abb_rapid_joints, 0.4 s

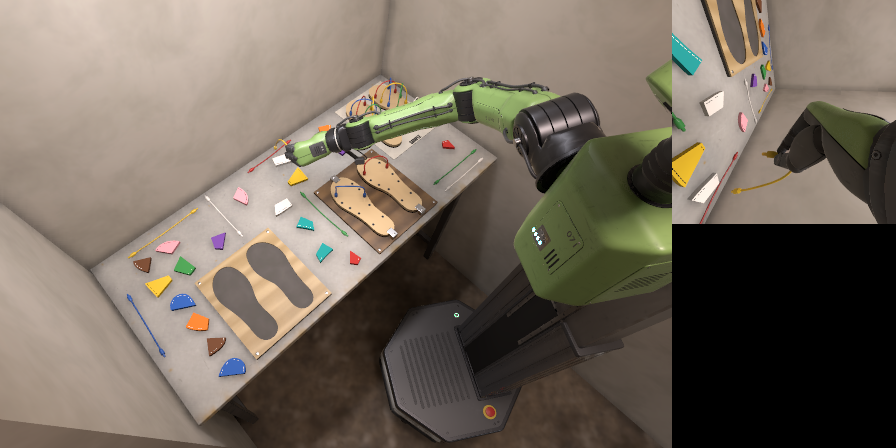R joints -16 54 86 -9 -4, 489 -542 170, 51 -64 -58, 83 55 12, 0, tips 15 37 125, 17 52 126, 6 44 66, -10 41 59. Torso joints 844. Base. Camera 517 223 1105, -10 -48 -87, -98 19 1
MoveAbsJ [-15.7,53.8,86.4,-9.4,-3.7], vmax, fine, tool0;
g_MoveTo 0.0;
Set_thumb [15.4,36.7,124.7];
Set_index [16.5,52.0,125.7];
Set_middle [6.3,43.8,65.9];
Set_ring [-10.0,41.5,58.9];
Set_torso [844.2];
Set_base [0.0,0.0,0.0];

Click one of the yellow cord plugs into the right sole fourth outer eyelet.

MoveAbsJ [-25.9,60.8,81.3,15.2,-2.0], vmax, fine, tool0;
g_MoveTo 0.5;
Set_thumb [15.6,45.9,121.7];
Set_index [18.0,43.5,122.8];
Set_middle [6.3,43.8,66.6];
Set_ring [-10.0,41.5,59.0];
